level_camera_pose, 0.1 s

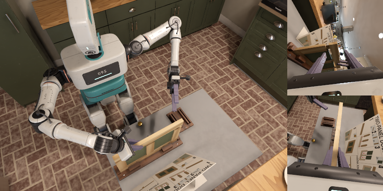R -40 889 303, 47 84 27, 49 0 -87, 19. L 161 889 529, -6 0 -100, -1 -100 0, 78. Base. Camera 1171, -2 83 56, 100 2 0
R490722326547584527549500413019 L540722382494500400499400500078 B500500500

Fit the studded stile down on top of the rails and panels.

R490724326547584527549500413000
